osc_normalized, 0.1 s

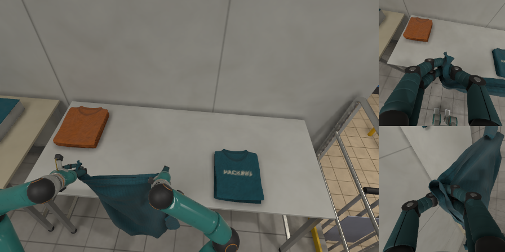R 482 -170 497, 69 14 -72, -71 35 -61, 0, tips 0 -4 142, 12 5 143, -12 6 144. L 479 159 501, 74 6 -67, 11 -99 3, 0, tips 0 14 145, 12 -4 146, -12 -3 147. Base. Camera 6 -286 1332, 67 3 -74, 8 -100 4

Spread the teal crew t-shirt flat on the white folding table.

[-0.002, 0.003, -0.011, -0.003, 0.003, 0.000, 1.00, 0.000, 0.000, 0.000, 0.000, 0.000, 0.000, 0.000, 0.000, 0.000, 0.001, 0.002, -0.012, -0.073, 0.004, 0.077, 1.00, 0.000, 0.000, 0.000, 0.000, 0.000, 0.000, 0.000, 0.000, 0.000, 0.000, 0.000, 0.000]
